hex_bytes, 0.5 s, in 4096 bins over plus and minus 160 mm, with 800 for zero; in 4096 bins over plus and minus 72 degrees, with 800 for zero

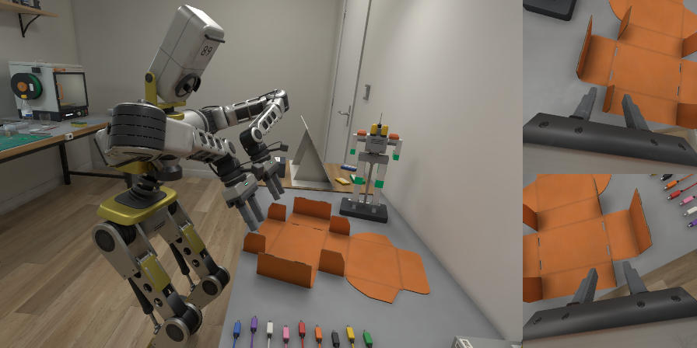R 11 385 719, 50 85 -18, -33 0 -94, 46. L 83 385 927, 50 85 -17, -33 0 -94, 46. Base. Camera 488, 2 33 95, 100 -6 0

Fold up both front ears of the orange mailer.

80980580480885E80495580B80380880386180094E800800800
